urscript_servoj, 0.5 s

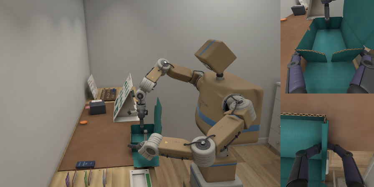R joints 117 2 -129 78 -54 32 -100, 458 -117 33, 1 4 -100, -3 -100 -4, 2, tips 0 -14 144, 0 5 143. L joints 68 37 -69 75 -52 35 130, 465 91 47, -1 -91 -41, -100 1 0, 126, tips 0 91 135, 0 -81 144. Torso joints 463. Base. Camera 560 1185 693, -7 -95 -30, -100 8 -3
servoj([2.0425, 0.0297, -2.2495, 1.3574, -0.9505, 0.5649, -1.7442]) # right
rq_move(250) # right
set_thumb([0.000, -0.014, 0.144]) # right
set_index([0.000, 0.005, 0.143]) # right
servoj([1.1869, 0.6434, -1.2051, 1.3055, -0.9113, 0.6075, 2.2615]) # left
rq_move(0) # left
set_thumb([0.000, 0.091, 0.135]) # left
set_index([0.000, -0.081, 0.144]) # left
set_torso([0.463])
set_base([0.000, 0.000, 0.0000])

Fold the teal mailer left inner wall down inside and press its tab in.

servoj([1.9919, 0.0016, -2.2461, 1.3105, -0.9872, 0.5443, -1.7699]) # right
rq_move(255) # right
set_thumb([0.000, 0.008, 0.132]) # right
set_index([0.000, -0.027, 0.122]) # right
servoj([1.1909, 0.6382, -1.2091, 1.2956, -0.9132, 0.6120, 2.2589]) # left
set_index([0.000, -0.087, 0.139]) # left
set_base([0.000, 0.000, -0.0001])
